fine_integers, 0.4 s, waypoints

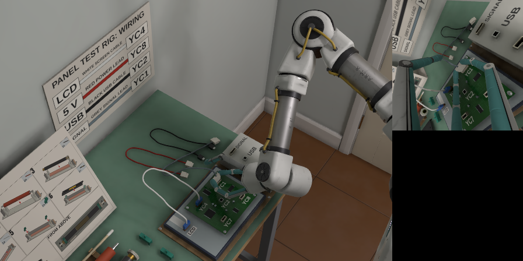R 520 -137 68, 75 -15 -64, -64 7 -77, 44, tips 0 -51 199, 17 4 202, -17 4 202. Base. Camera 142 731 1437, 29 -56 -78, -89 -46 0
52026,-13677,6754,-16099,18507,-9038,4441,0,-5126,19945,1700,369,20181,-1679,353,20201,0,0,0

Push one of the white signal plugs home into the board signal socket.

51821,-13683,6488,-16110,18508,-9027,2954,0,-5165,19974,-290,176,19626,318,180,19659,-5,-3,1
